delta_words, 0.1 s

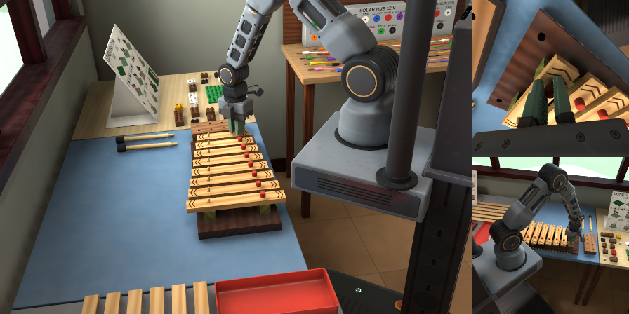R -33 716 1362, 0 100 -1, 81 0 -58, 12. Base. Camera 805, -3 52 86, 100 5 0

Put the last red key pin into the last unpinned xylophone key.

R down 4 tipaway 0 close 12 B500500500
